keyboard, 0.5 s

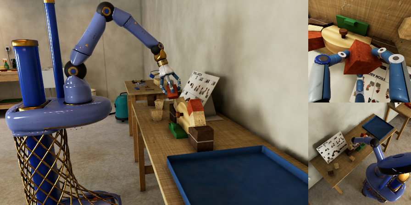R 98 243 1241, 32 93 -19, 13 16 98, 58, tips 0 -35 145, 36 19 146, -30 18 145. Base. Camera 453, -1 24 97, 100 3 0

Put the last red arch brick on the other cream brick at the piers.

> d47 f4 w3 k7 q16 j6 x15 index -1 1 -1
